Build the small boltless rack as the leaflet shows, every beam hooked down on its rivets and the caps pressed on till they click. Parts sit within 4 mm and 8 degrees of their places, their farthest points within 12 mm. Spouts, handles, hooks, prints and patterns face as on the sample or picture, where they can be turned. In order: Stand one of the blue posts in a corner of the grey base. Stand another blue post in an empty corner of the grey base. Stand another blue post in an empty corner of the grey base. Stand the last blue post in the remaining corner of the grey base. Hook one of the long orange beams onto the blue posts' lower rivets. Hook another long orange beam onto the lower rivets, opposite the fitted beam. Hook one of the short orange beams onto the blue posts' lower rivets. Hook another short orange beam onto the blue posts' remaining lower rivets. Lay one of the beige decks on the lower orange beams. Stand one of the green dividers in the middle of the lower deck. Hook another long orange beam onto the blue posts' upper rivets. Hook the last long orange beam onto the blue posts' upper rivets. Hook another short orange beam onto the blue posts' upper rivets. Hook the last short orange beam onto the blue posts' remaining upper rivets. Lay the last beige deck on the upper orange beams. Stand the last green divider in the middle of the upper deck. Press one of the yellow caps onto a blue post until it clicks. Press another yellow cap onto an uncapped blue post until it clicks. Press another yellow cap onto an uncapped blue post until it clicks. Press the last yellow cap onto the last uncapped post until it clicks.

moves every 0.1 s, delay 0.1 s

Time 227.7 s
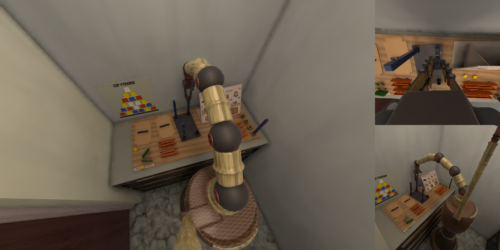C558 R502699445499600499594501534027e523581353

hold
hold
hold
R501497499
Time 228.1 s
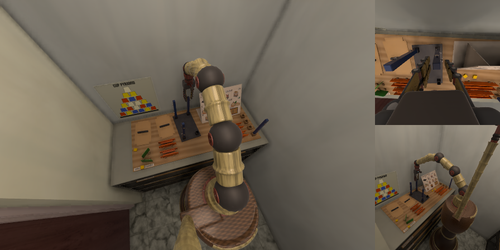C558 R502699445499600499594501534042e523581353

R501492499
R501485499
R502473499
R506464498
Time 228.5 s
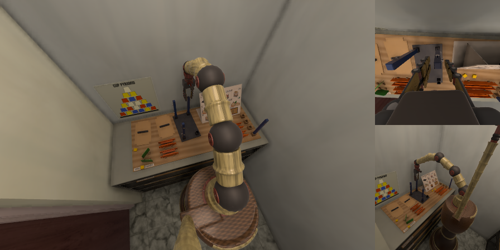C558 R502696445499600499594501534042e523580352

R518461493
R531465487
R543473483
R551481481500501500500
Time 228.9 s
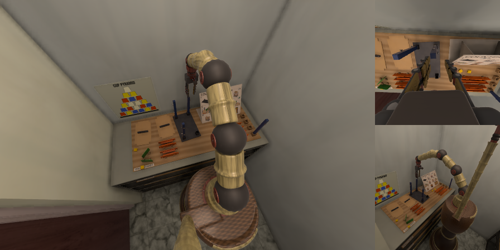C558 R508682442499600499594501534042e527570347

R554489480
R554494479499501500500
R553497479499501500500
R553499479
